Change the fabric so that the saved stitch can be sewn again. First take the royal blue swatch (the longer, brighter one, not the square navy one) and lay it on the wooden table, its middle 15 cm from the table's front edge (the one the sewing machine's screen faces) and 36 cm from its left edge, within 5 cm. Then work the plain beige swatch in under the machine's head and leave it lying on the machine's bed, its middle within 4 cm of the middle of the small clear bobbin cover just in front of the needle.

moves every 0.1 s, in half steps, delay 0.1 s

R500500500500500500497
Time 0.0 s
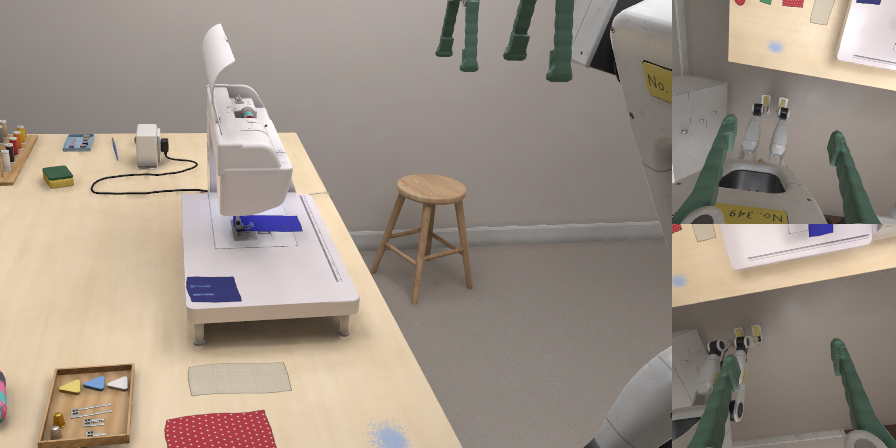C524 R561570605500600500480500598124e624484645 L571552507500600500480500598124e599475438

R496506502
R490516505501500503490
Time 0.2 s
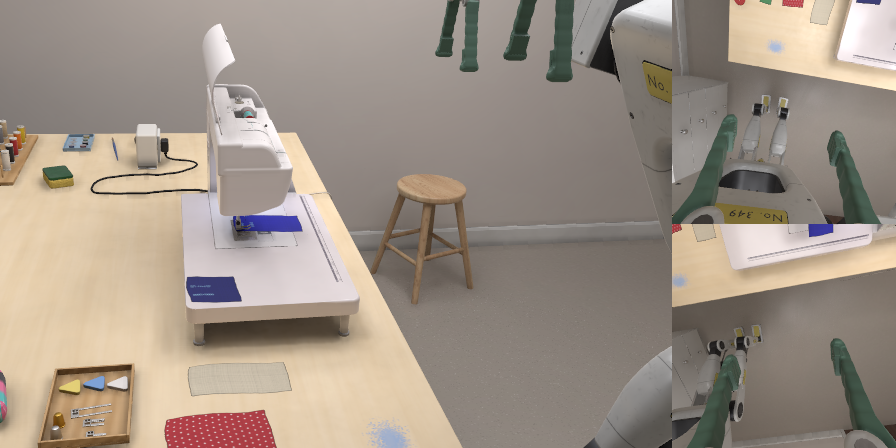C524 R561570605500600500480500598121e624484645 L571552507500600500480500598124e599475438

R479532510498500506500
R469552518498502511489
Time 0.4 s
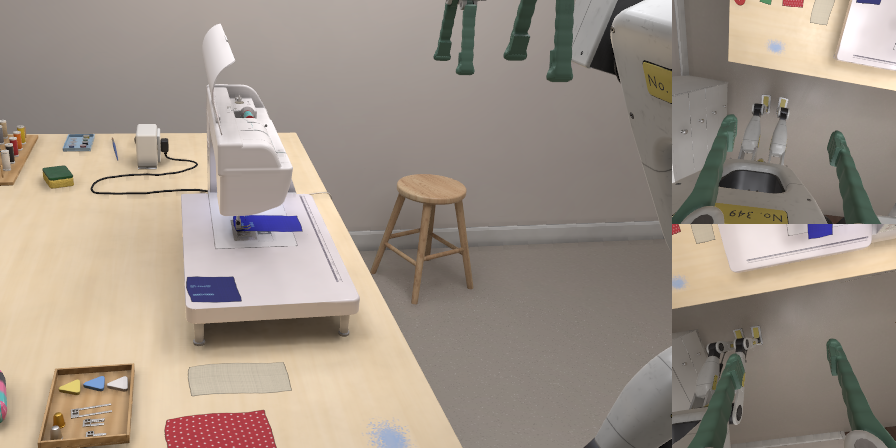C524 R559573606498600500480500598114e623485645 L571552507500600500480500598124e599475438

R458570525498502513500e485536531
R448580528496502517486e485534526
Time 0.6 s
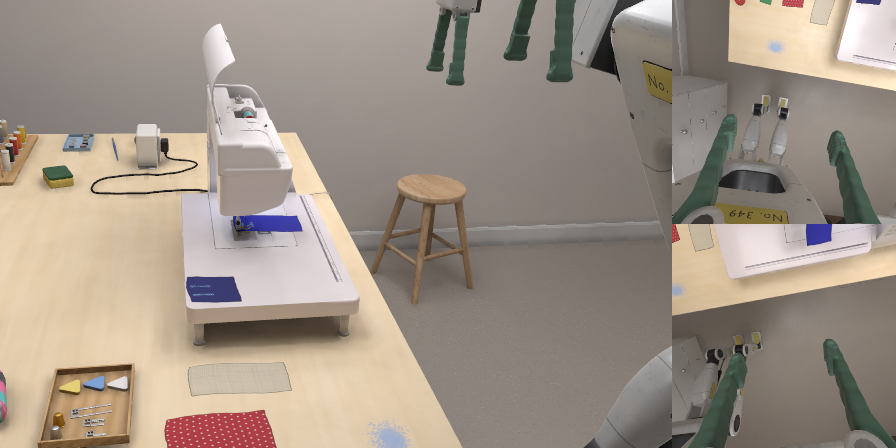C524 R555579608494600499481500598103e621489649 L571552507500600500480500598124e599475438

R445586529497502519500
R445586529499502521486
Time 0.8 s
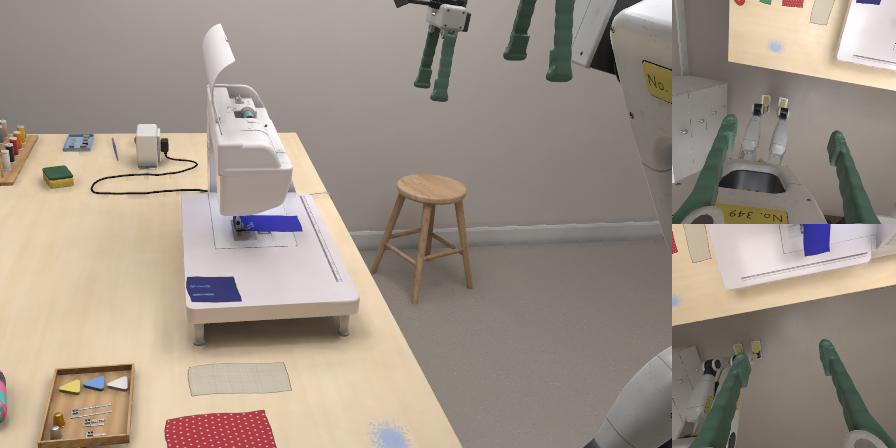C524 R549588611489599498482500598092e619493652 L571552507500600500480500598124e599475438

R445588529498502518500
R443588529498502518486
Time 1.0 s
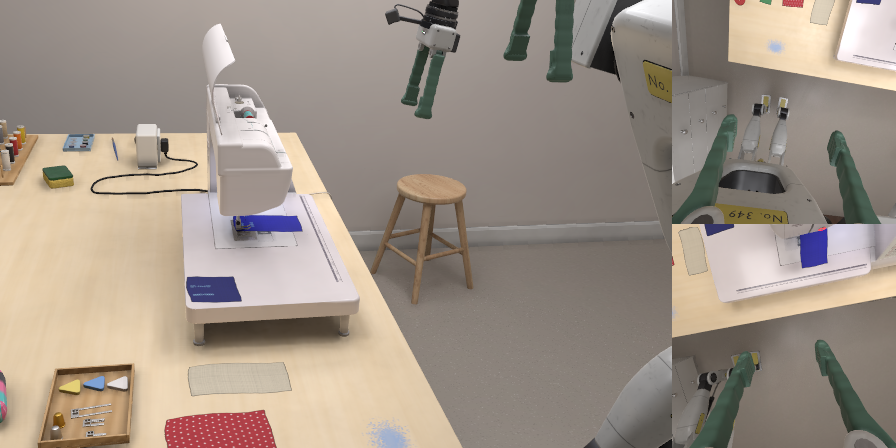C524 R545596614483599497482500598085e616500657 L571552507500600500480500598124e599475438

R443588529499502521500
R444586530499502521486
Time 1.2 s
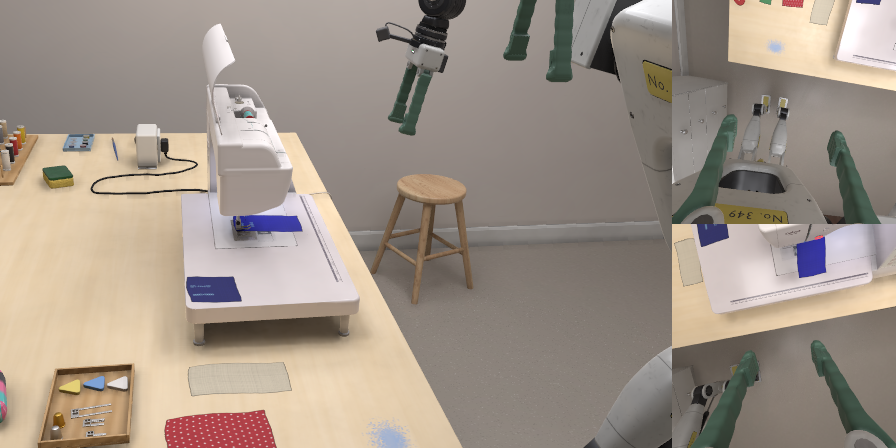C524 R537608618476597496483500598071e613509661 L571552507500600500480500598124e599475438

R444584530497502519500
R443586529498502518487
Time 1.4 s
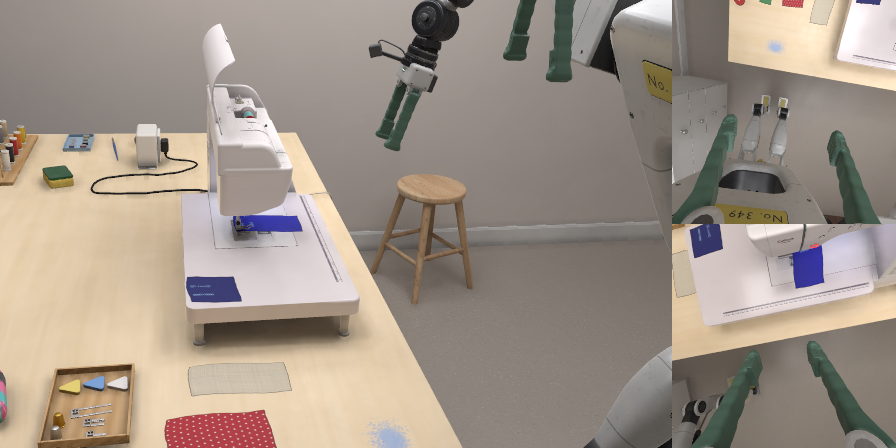C524 R532615620471596495483500599064e611518665 L571552507500600500480500598124e599475438

R440586530500502519500
R437582531500502519490
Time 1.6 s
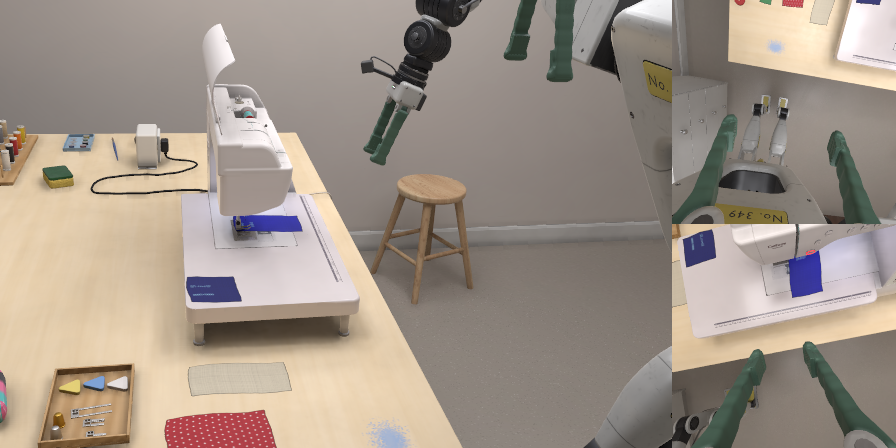C524 R525627624464593494484500599051e610525667 L571552507500600500480500598124e599475438

R433578530498502518500
R428576530498502518494
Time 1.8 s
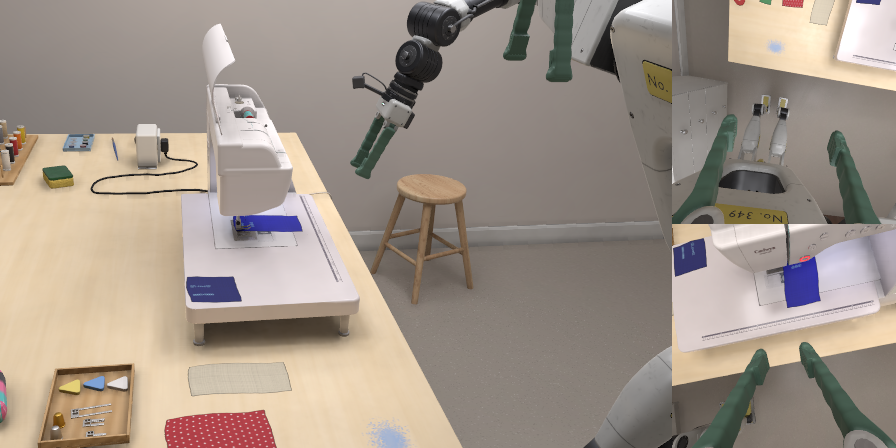C524 R519634626459591494484500599044e608532668 L571552507500600500480500598124e599475438

R423570531498504518500
R418562530499504516500
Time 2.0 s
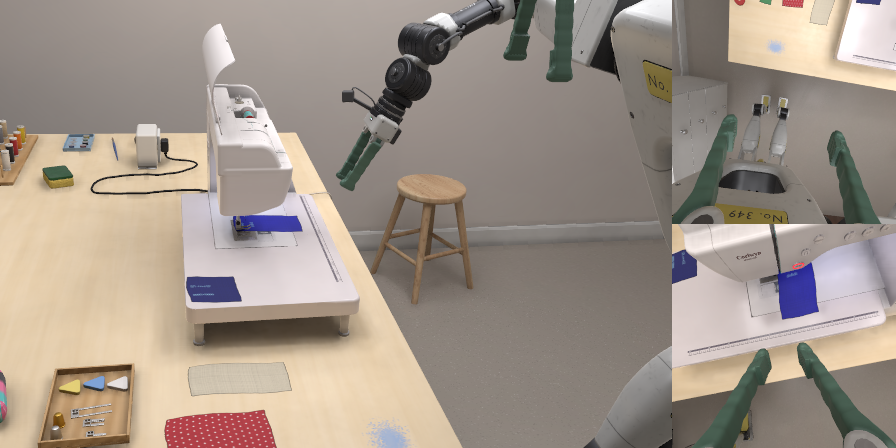C524 R510645630452588493485500599038e605540669 L571552507500600500480500598124e599475438

R418552527500502514500
R423538523500500512500
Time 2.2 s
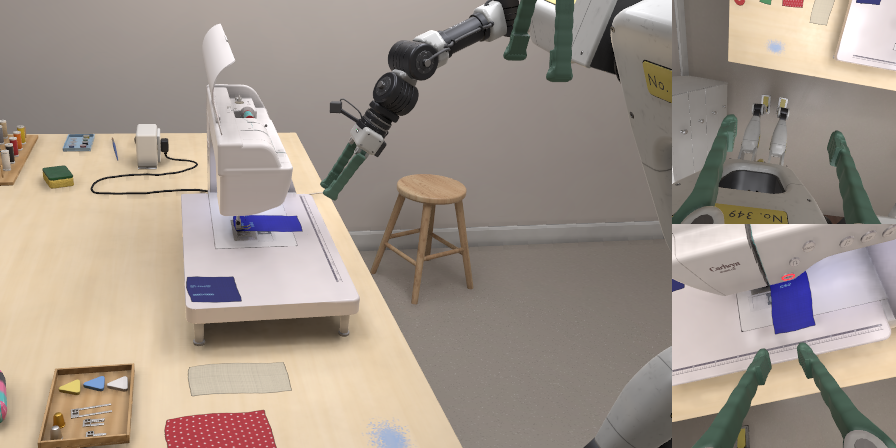C524 R501651633448585493486500599038e603550669 L571552507500600500480500598124e599475438

R439524517499500509500
R458512509
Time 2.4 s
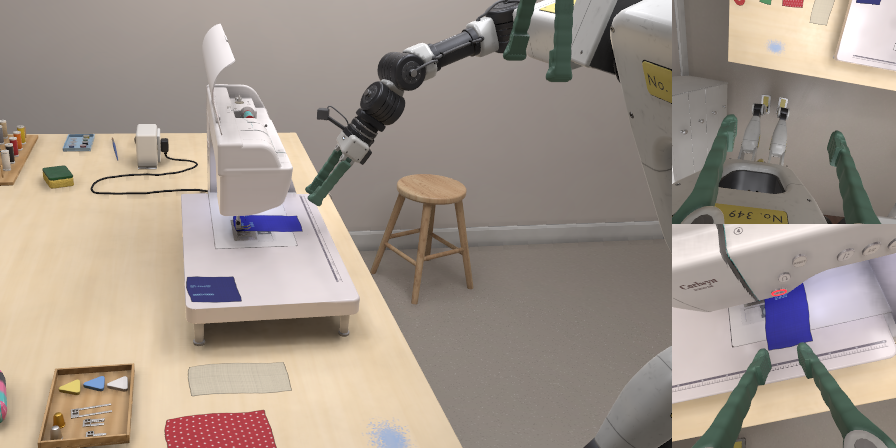C524 R493655636445583492486500599038e600559668 L571552507500600500480500598124e599475438

R476504504
R492500502501502503500
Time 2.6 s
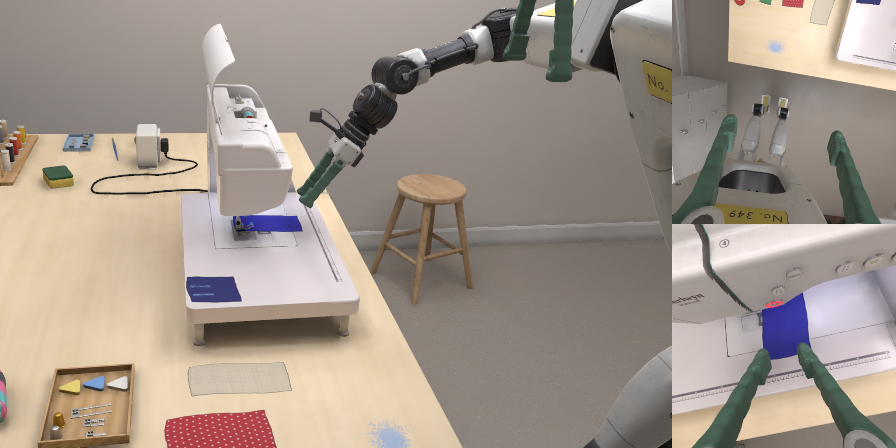C524 R490656636444583492486500599038e599564667 L571552507500600500480500598124e599475438

hold
hold
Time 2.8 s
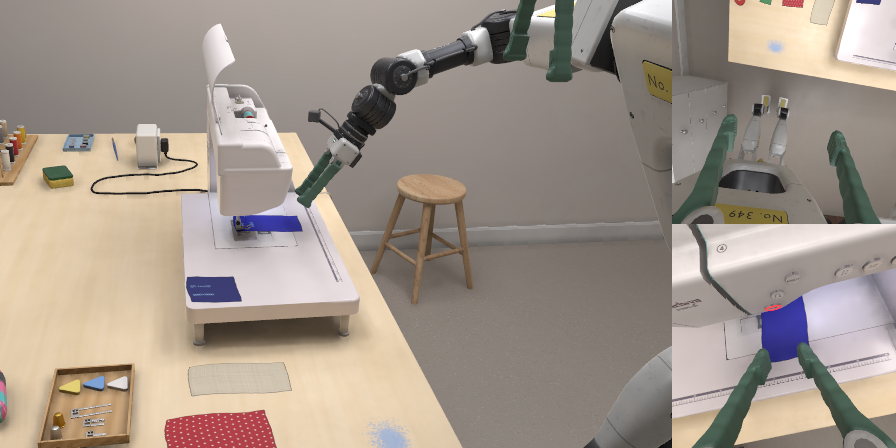C524 R489656636443582492487500599038e598565667 L571552507500600500480500598124e599475438

R499500502
R494504501
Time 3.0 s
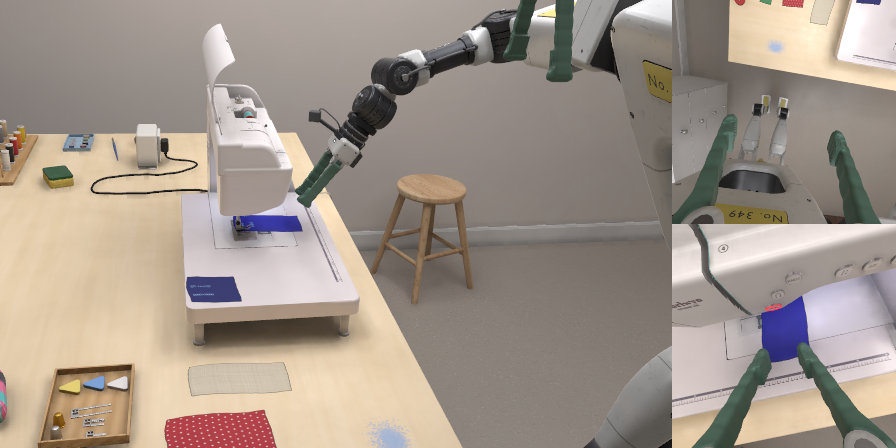C524 R489656636443582492487500599038e599565667 L571552507500600500480500598124e599475438

R489510498500498500500
R483518496500496500500
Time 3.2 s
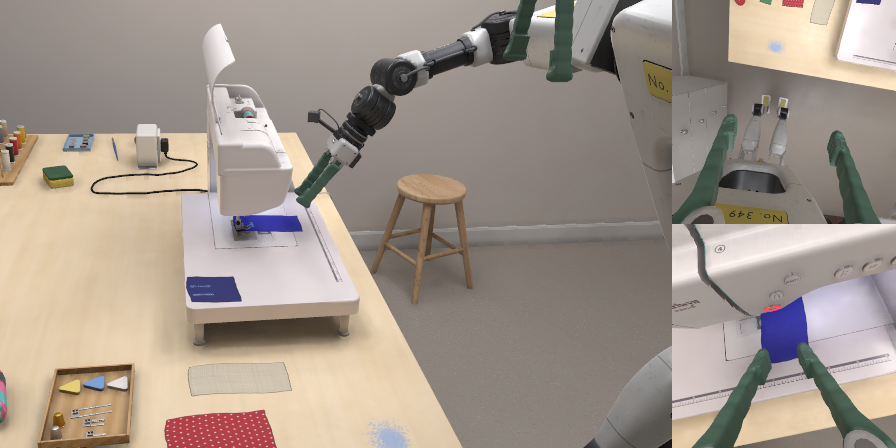C524 R488657637443582493487500599038e598566667 L571552507500600500480500598124e599475438

R473526497500494500500
R466534497500492500500
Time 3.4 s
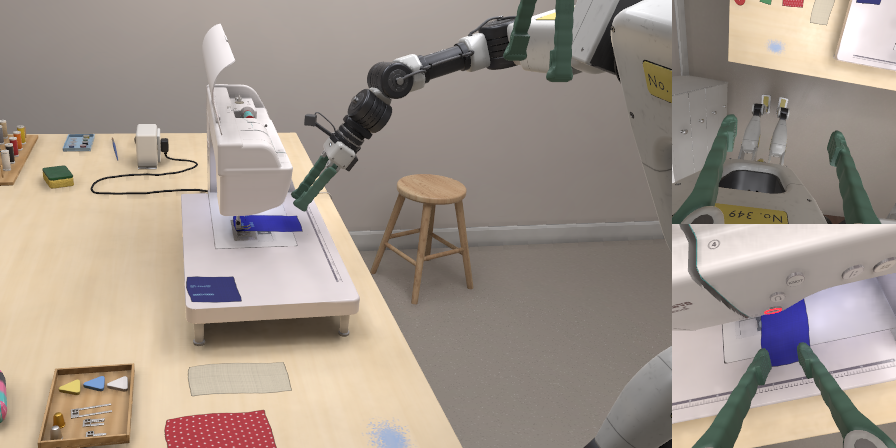C524 R487658636443582492486500599038e597569666 L571552507500600500480500598124e599475438

R466540497500492500500
R475540498
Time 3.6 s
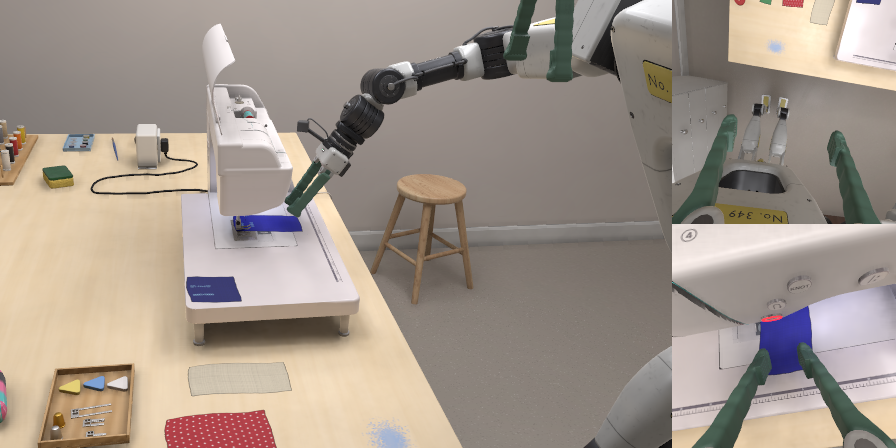C524 R482663636444582489482500598038e595574664 L571552507500600500480500598124e599475438

R485534497
R494524498502500501500
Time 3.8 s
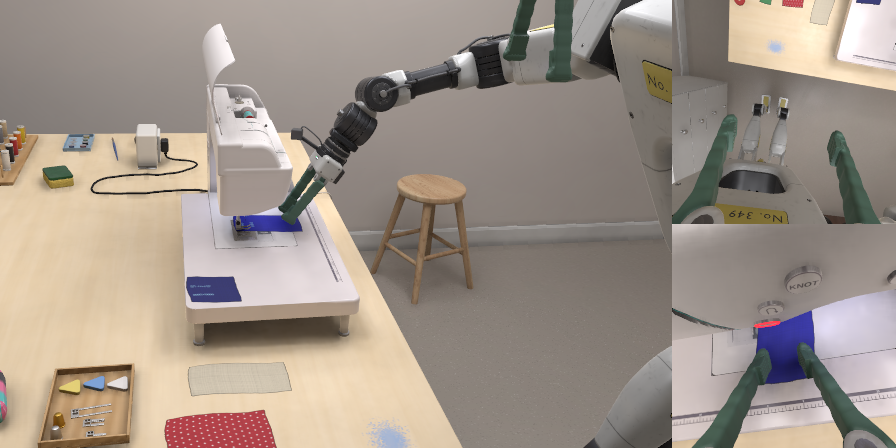C524 R480668636444582488480501598038e593579662 L571552507500600500480500598124e599475438

R500514500
R504514501500500500497
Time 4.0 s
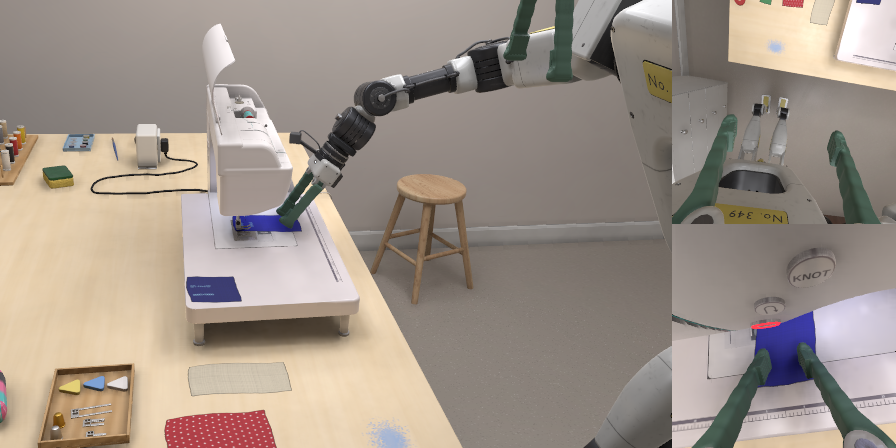C524 R479669635443582489480500598038e592581661 L572552507500600500480500598124e599475438

hold
R503514499501500498490
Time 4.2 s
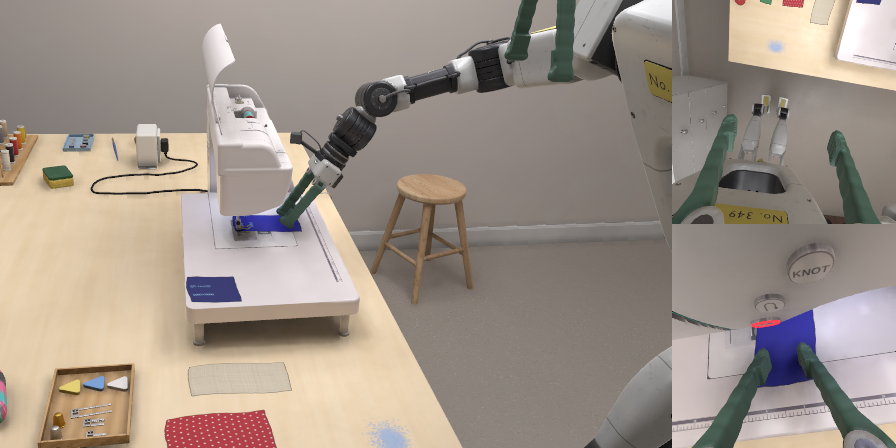C524 R479669635443581489480500598037e592581661 L572552506500600500480500598124e599475438

R502514501501500498490
R503514502501500498490
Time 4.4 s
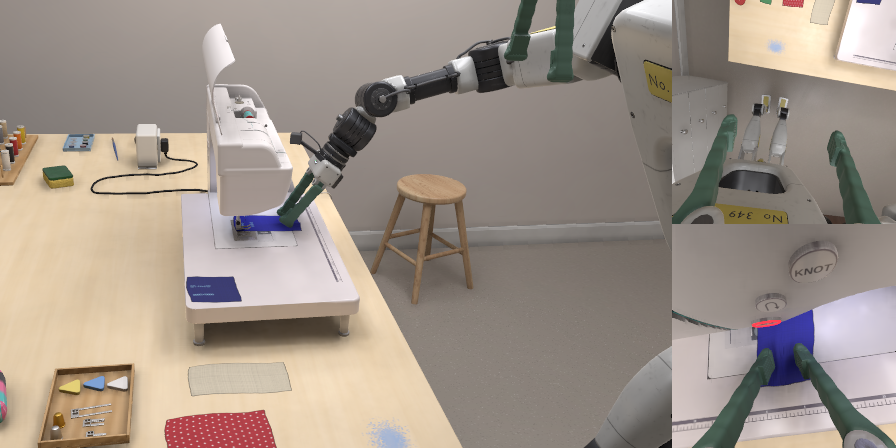C524 R479669635443581489480500598028e592581661 L572552507500600500480500598124e599475438

R503512502501500498490
R502512501499500497491
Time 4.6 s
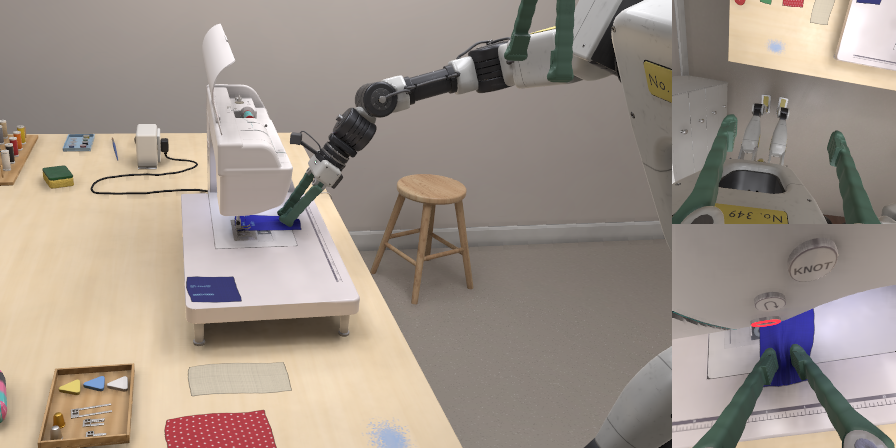C524 R479669635443581489480500598015e592581661 L572552507500600500480500598124e599475438

R502512501499500497492
R503510499501500498495
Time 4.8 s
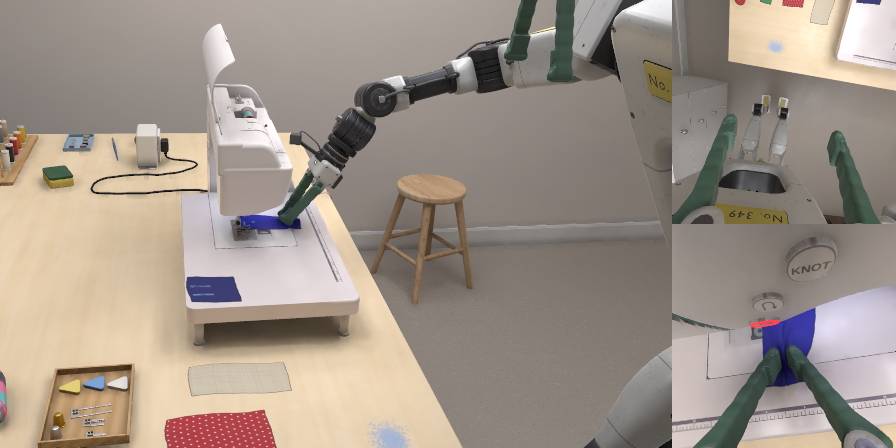C524 R479669635443582488480500598006e592581661 L572552507500600500480500598124e599475438

hold
hold
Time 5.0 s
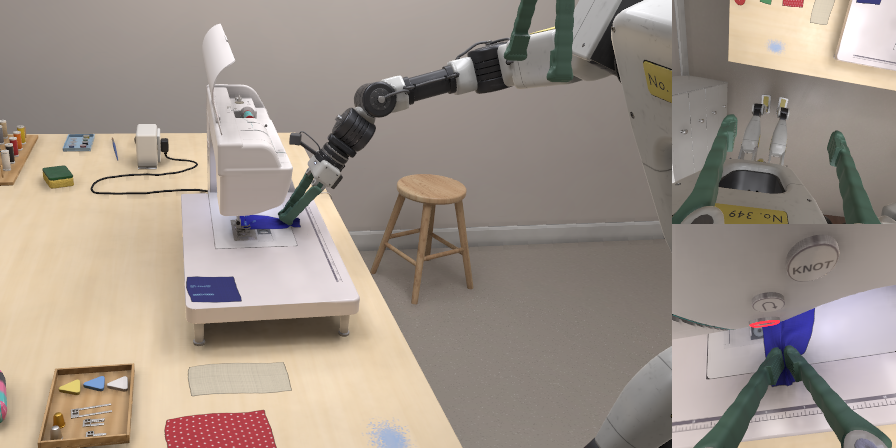C524 R479670635443582489480500598002e592581661 L572552507500600500480500598124e599475438

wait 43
R511504502
R521496504
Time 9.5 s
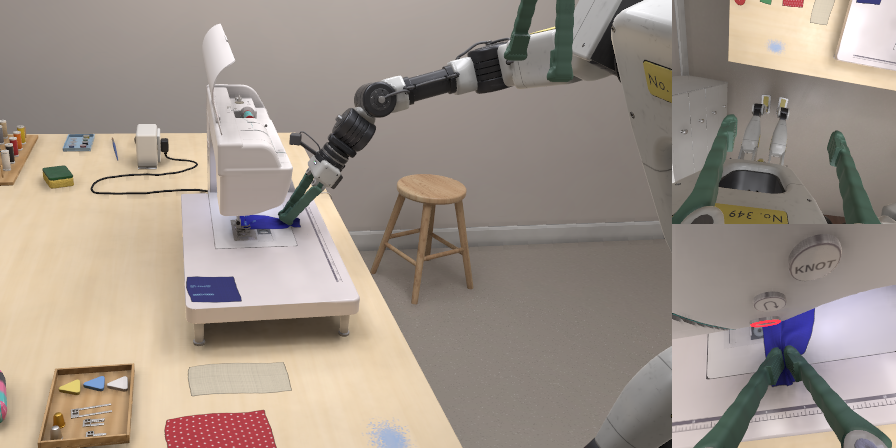C524 R479670635443582489480500598002e592581661 L572552507500600500480500598124e599475438

R534478506
R545460508
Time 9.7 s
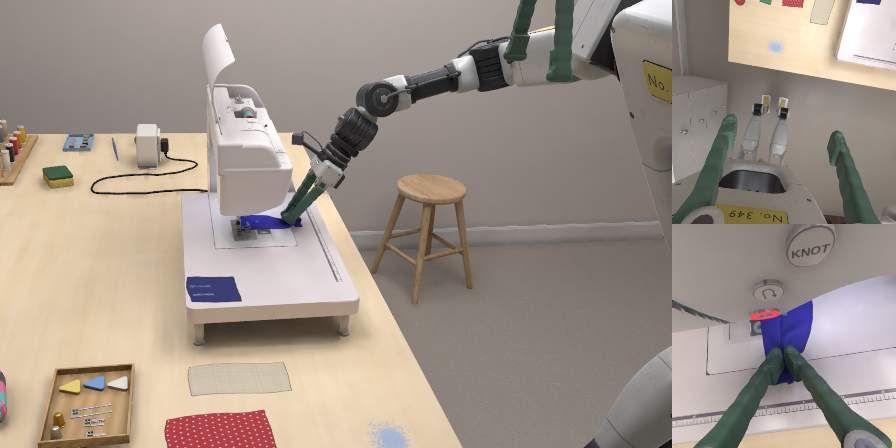C524 R480669636444582489480500598002e593580662 L571552507500600500480500598124e599475438

R552442505
R549428498
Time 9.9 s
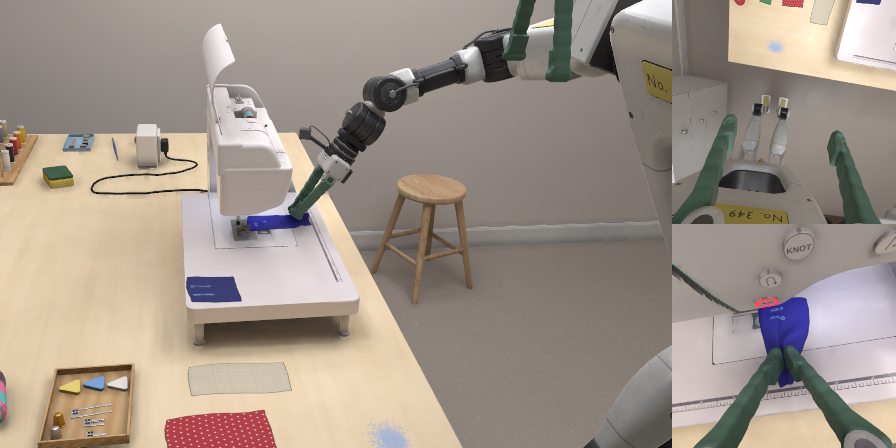C524 R486665637444582489480500598002e597573665 L571552507500600500480500598124e599475438

R534418489
R521414475
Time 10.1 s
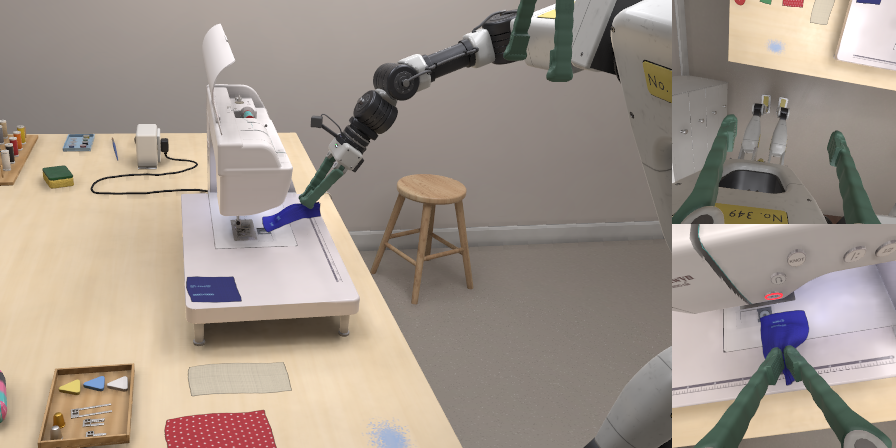C524 R491657637444582489480499598002e600562668 L572552507500600500480500598124e599475438

R518422454
R517438437
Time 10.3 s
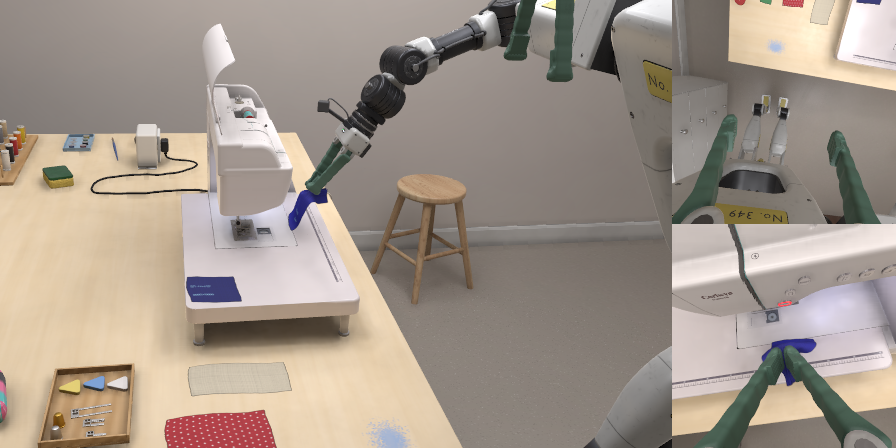C524 R494648634444582489480500598002e602554669 L571552507500600500480500598124e599475438

R516460432
R513478437
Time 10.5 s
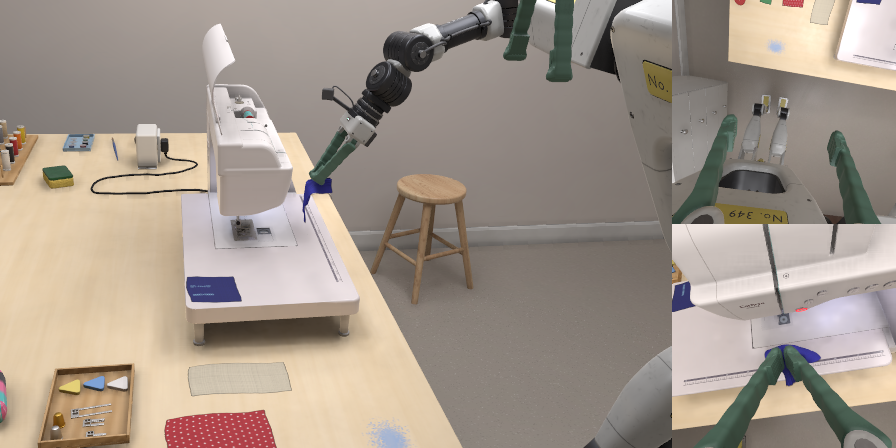C524 R496640627444582489480500598002e602551669 L571552507500600500480500598124e599475438

R509490453
R503494473
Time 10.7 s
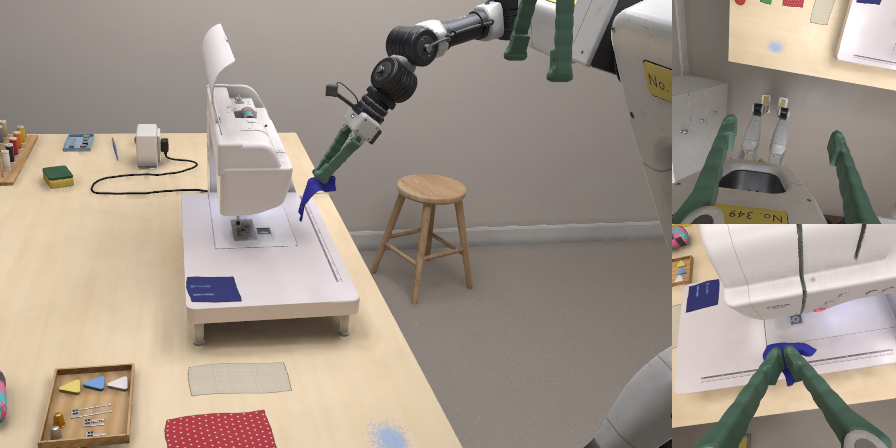C524 R498638620444582489480500598002e601554669 L571552507500600500480500598124e599475438

R502498487
hold
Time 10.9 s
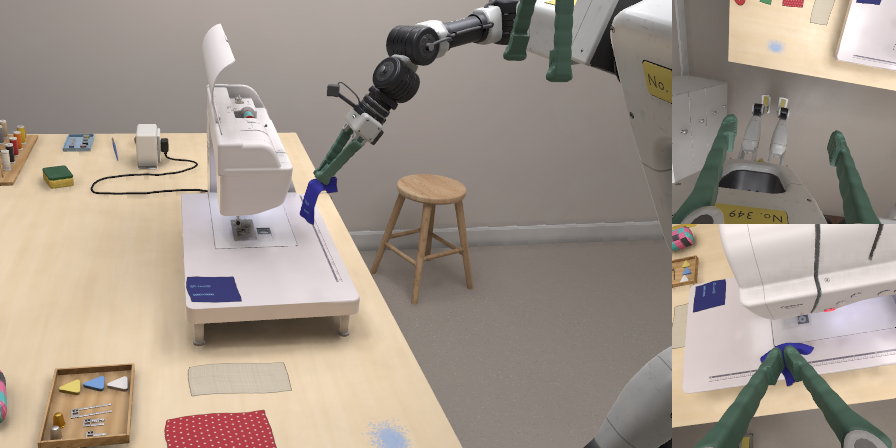C524 R498637617444582489480500598002e600556668 L571552507500600500480500598124e599475438

hold
hold
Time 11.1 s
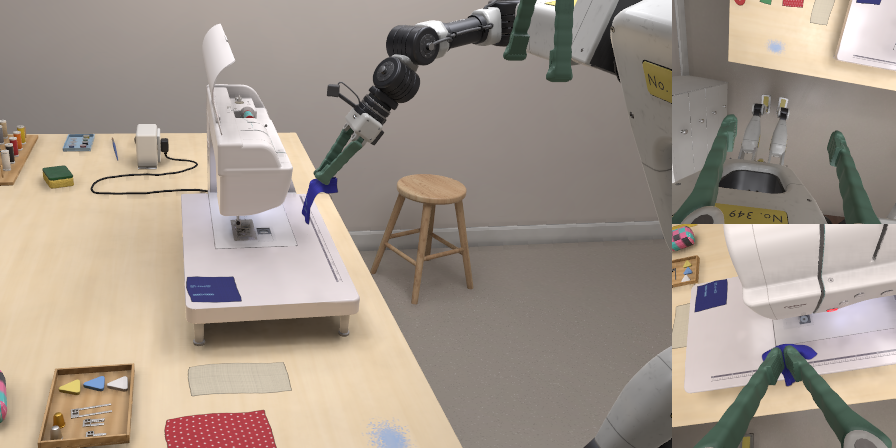C524 R498637616444582489480500598002e600557668 L571552507500600500480500598124e599475438

hold
R498502489500498500500
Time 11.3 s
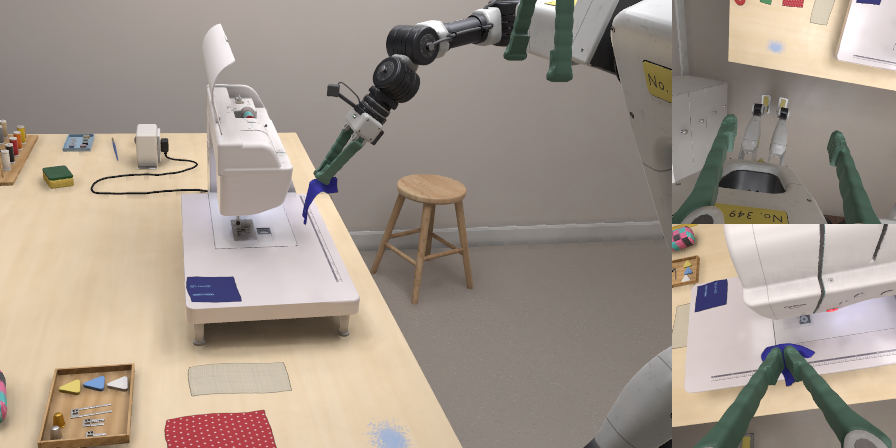C524 R498637616444582489480500598002e600557668 L571552507500600500480500598124e599475438

R498500475500496500500
R495500453501496498500
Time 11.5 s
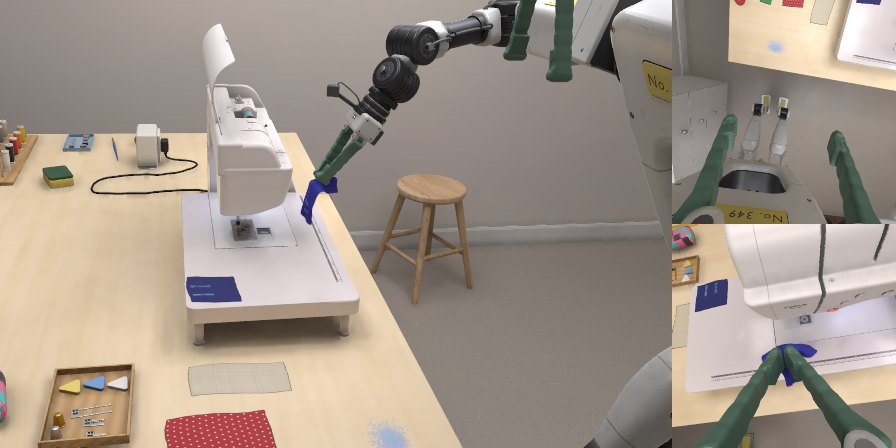C524 R498637615444582488480500598002e600558668 L571552507500600500480500598124e599475438

R492502432501494498500
R489502411501492496500e438588460
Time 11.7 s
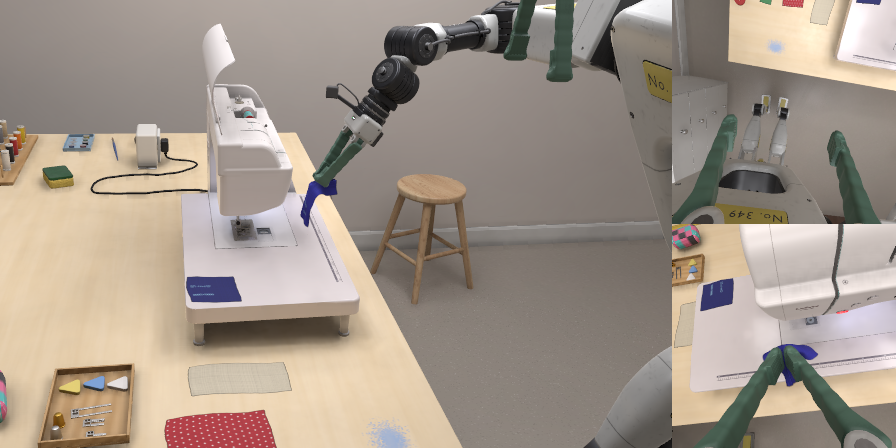C524 R497637611444582488478500598002e597564667 L572552507500600500480500598124e599475438

R486500400501490496500
R487500396502490497500
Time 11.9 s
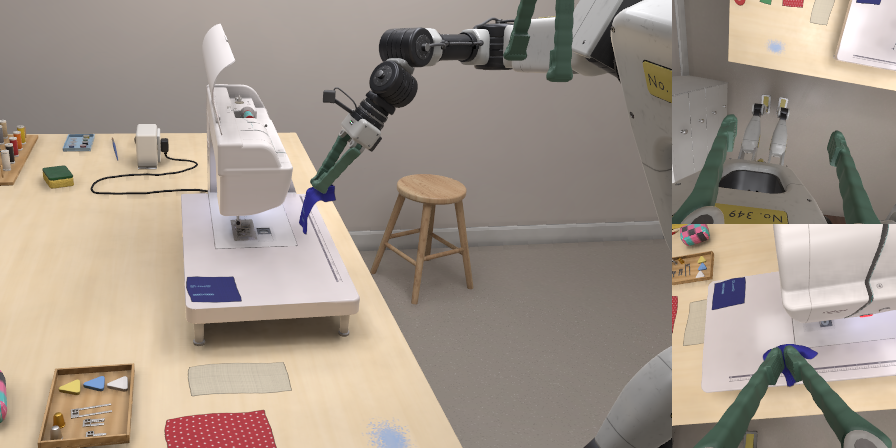C524 R496637601446583486475500597002e591573663 L571552507500600500480500598124e599475438

R490502398502490497500e421548439
R488500397502490497500e420516443
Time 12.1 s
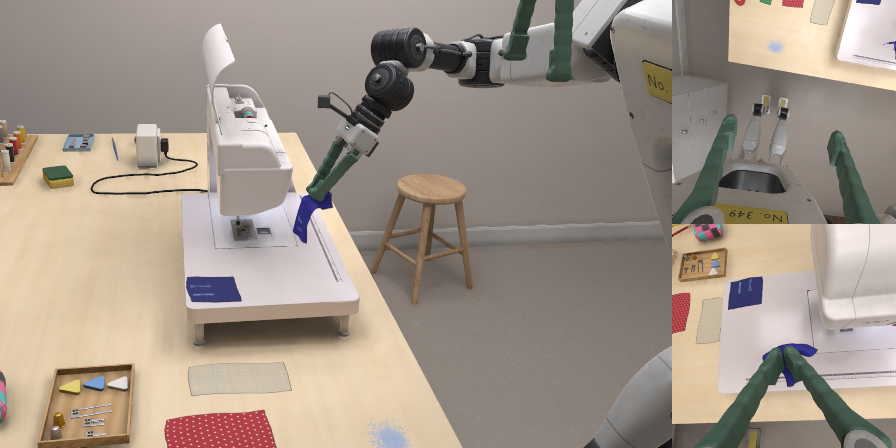C524 R495637590447584484471500596002e583581656 L571552507500600500480500598124e599475438

R488500397502490497500e420494443
R487500396501490496500e421482441
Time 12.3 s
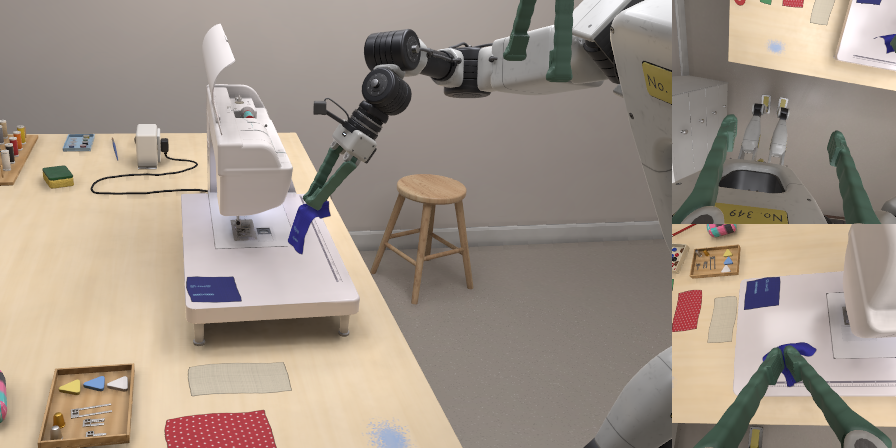C524 R494637581449584483468500595002e574584650 L571552507500600500480500598124e599475438

R487502396501490496500e425476439
R490504395501490496500e429472437
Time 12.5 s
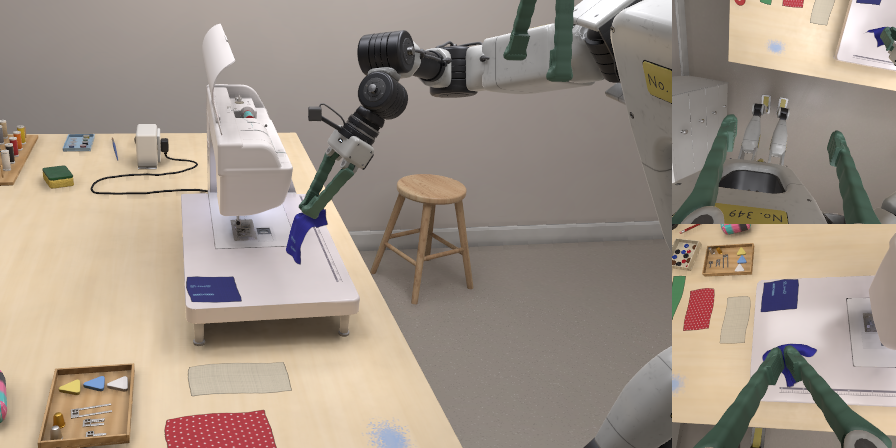C524 R492637567451585481464500593002e565582643 L571552507500600500480500598124e599475438

R491506396499490497500e434468436
R496512397501492498500e438466433
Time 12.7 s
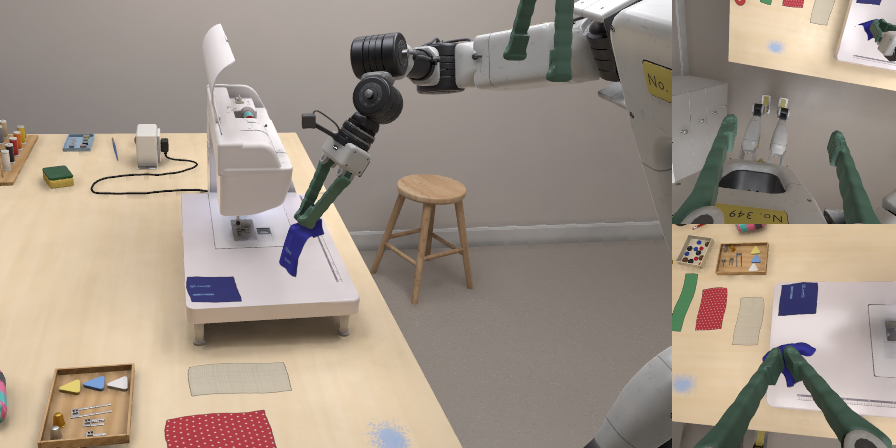C524 R491638555453586480460500592002e557579636 L571552507500600500480500598124e599475438

R496516397501494498500e440464427
R496522400e448474423
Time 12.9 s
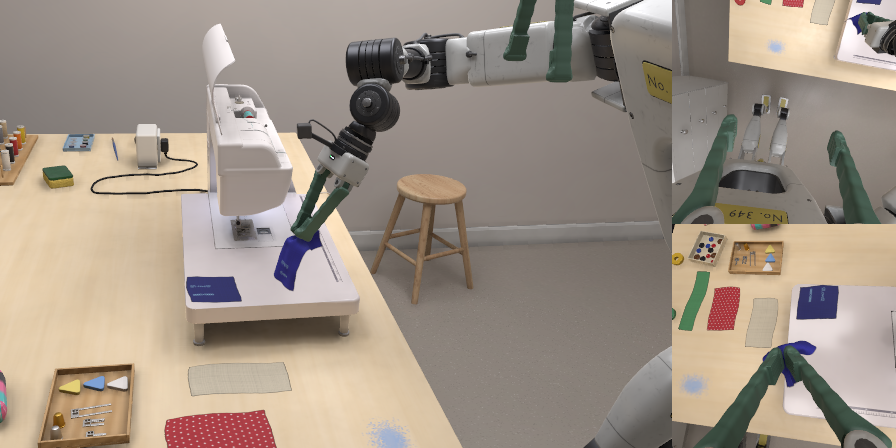C524 R490639544454586479458500591002e550575628 L571552507500600500480500598124e599475438

R498528401498496499500e458498418
R501530400e468516414
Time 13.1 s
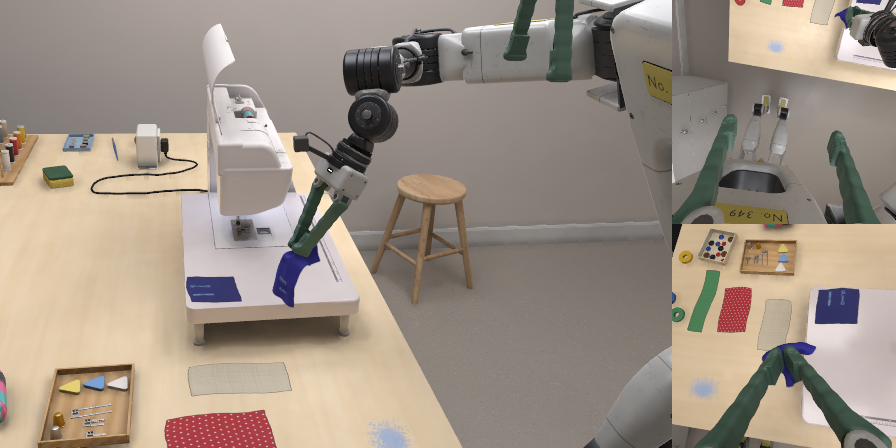C524 R490641533455587479456499590002e544572619 L571552507500600500480500598124e599475438

R504534402e474526411
R502534401500500500500e478522409
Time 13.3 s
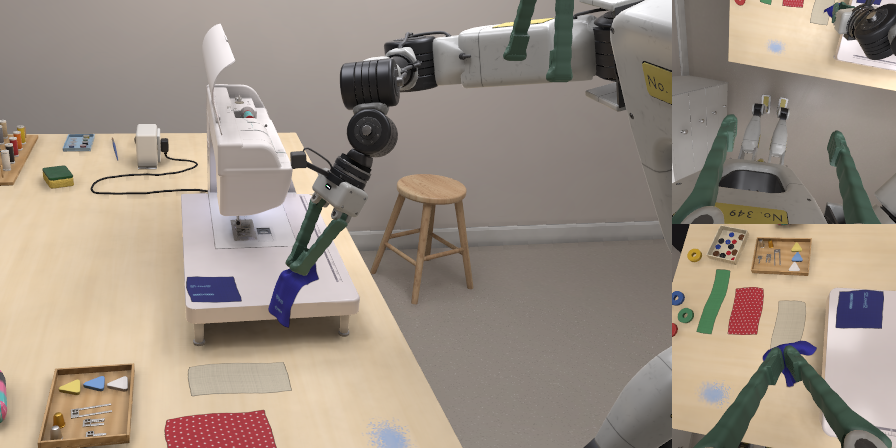C524 R490645522456587478455500589002e540573609 L571552507500600500480500598124e599475438

R506538403e482524410
R512544415e491528422
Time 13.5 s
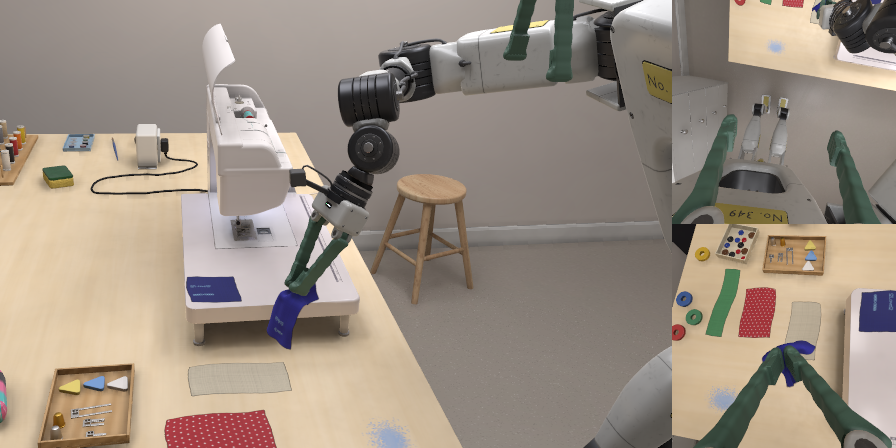C524 R490648513456587478455500589002e537576599 L571552507500600500480500598124e599475438

R522552433e501534441
R532554466e509536475
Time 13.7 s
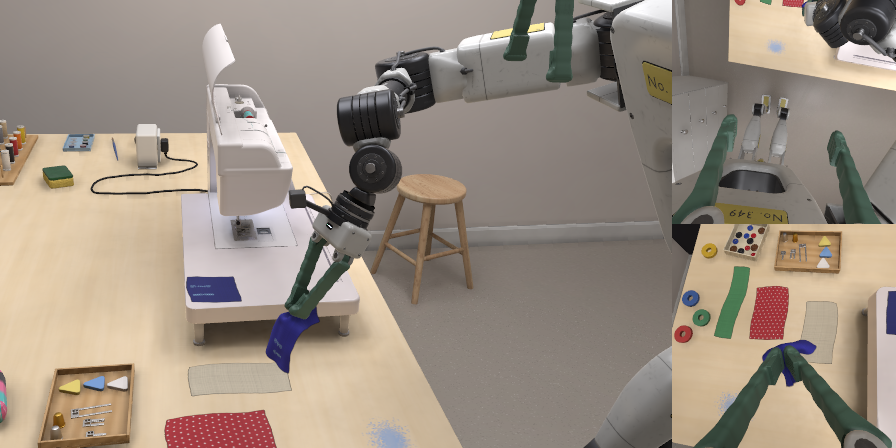C524 R491654501456587478455500589002e536579590 L571552507500600500480500598124e599475438

R540558500e518548509
R546558518
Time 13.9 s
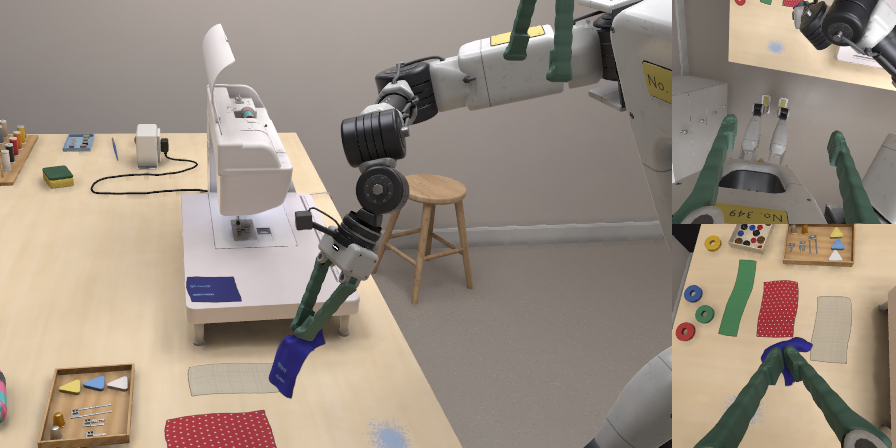C524 R495660496456587478455500590002e537582586 L571552507500600500480500598124e599475438

R544556524
R542554523
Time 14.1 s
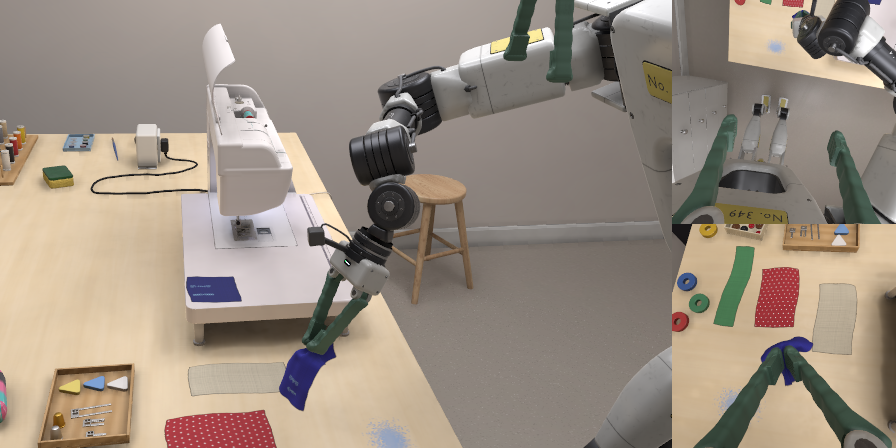C524 R500666498456587478455500589002e539588588 L571552507500600500480500598124e599475438

R543556521
R545556522
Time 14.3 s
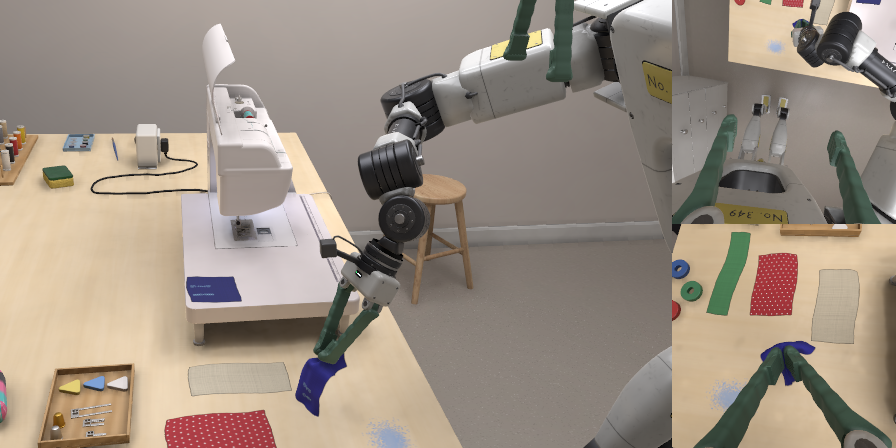C524 R504672500455587478455500589002e541592591 L571552507500600500480500598124e599475438

R545554522
R541550522e519522526
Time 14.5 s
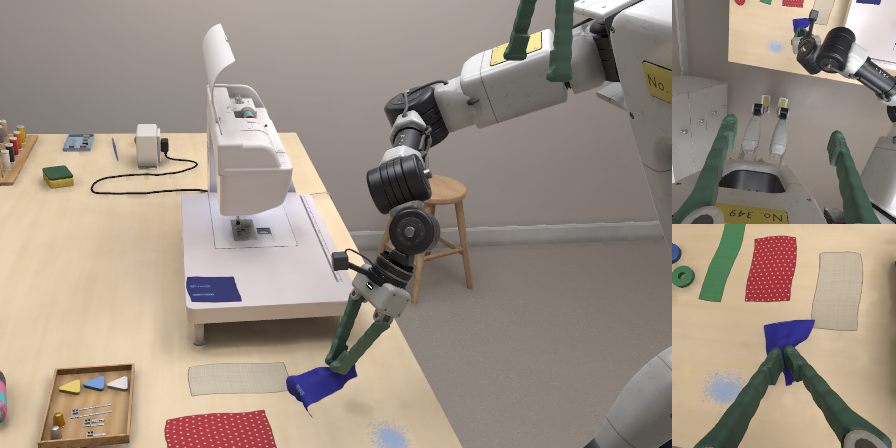C524 R509678503455587478455500589002e544596594 L571552507500600500480500598124e599475438

R537546520e516516523
R533538515e516516520
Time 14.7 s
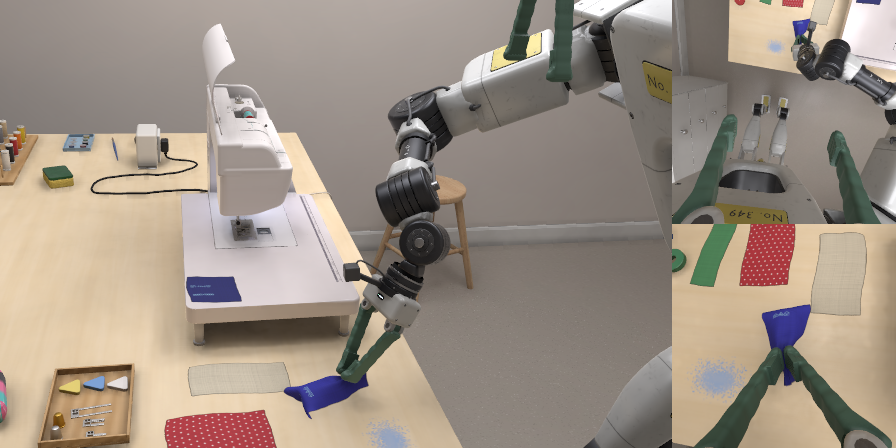C524 R514684505455587478455500590002e546599597 L571552507500600500480500598124e599475438

R529532514e514516519
R523526513e510512514
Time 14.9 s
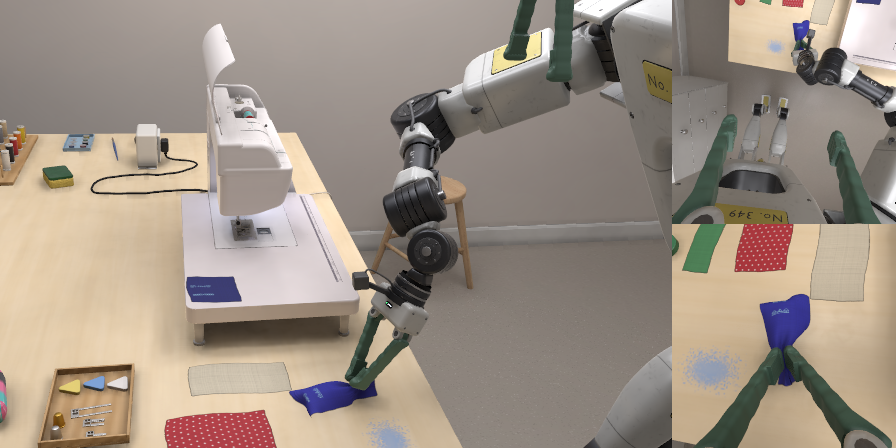C524 R518688507455587478455500589002e548601599 L571552507500600500480500598124e599475438

R518518509500500500540e508506510
R513508506500500500540e505502508
